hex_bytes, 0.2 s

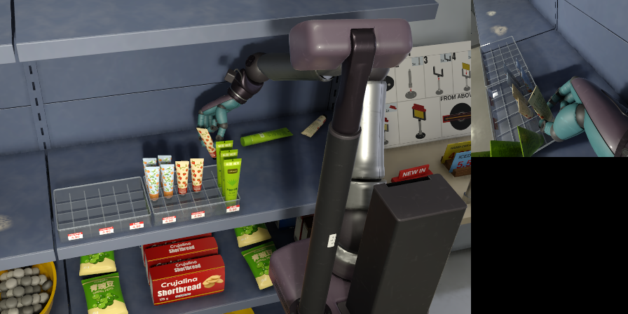R -27 988 1305, -9 80 -60, -87 23 44, 11, tips 15 28 124, 15 62 125, 6 45 62, -11 42 56, -22 42 51. Base. Camera 1967, 3 62 78, 100 -4 0

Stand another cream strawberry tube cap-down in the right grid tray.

8FD99E8BB9439424E1FFF800800800800800800800800800800800800800800800800800800
